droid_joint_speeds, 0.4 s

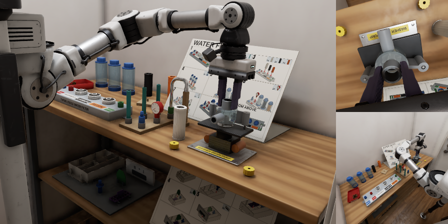R joints -5 112 82 93 67 96 -90, 599 -363 137, 0 0 -100, 1 100 0, 29. Torso joints 550. Base. Camera -127 -758 365, 73 61 -31, 65 -76 5

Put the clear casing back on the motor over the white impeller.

[-0.01, -0.04, 0.04, 0.05, 0.04, -0.05, -0.02, 0.61, 0.000, 0.000, 0.000, 0.000]
